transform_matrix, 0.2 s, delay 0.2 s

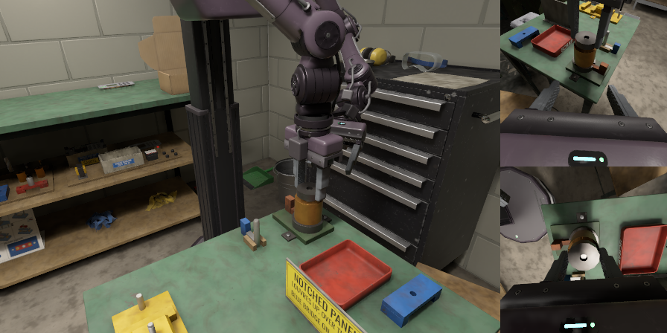R 486 -99 882, 0 0 -100, 100 -4 0, 51. L 429 22 875, 35 -76 -55, -91 -42 0, 80. Base. Camera 860 -488 1197, -75 49 -44, 57 82 -4
right matrix: 0.040 0.999 -0.002 0.486 0.999 -0.040 0.004 -0.099 0.004 -0.002 -1.000 0.882; gripper: 0.051
left matrix: 0.229 -0.908 0.351 0.429 -0.495 -0.419 -0.761 0.022 0.838 0.000 -0.546 0.875; gripper: 0.080
base: 0.000 0.000 0.000

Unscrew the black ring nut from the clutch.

right matrix: -0.739 0.674 0.002 0.485 0.674 0.739 -0.003 -0.100 -0.003 -0.001 -1.000 0.887; gripper: 0.041
left matrix: 0.229 -0.908 0.351 0.429 -0.496 -0.419 -0.760 0.022 0.838 0.000 -0.546 0.875
